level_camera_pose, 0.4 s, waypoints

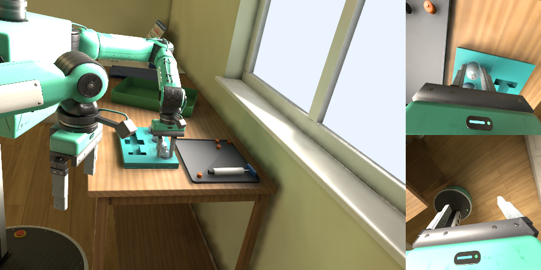R -169 392 555, 0 100 0, -11 0 -99, 110. L -29 595 1107, 4 99 -10, -94 0 -33, 34. Base. Camera 633, 7 41 91, 98 -18 0
R458598389500600500489500401110 L493649527504599490406500467034 B500500500

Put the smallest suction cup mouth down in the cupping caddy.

L493649527504599490406500467044
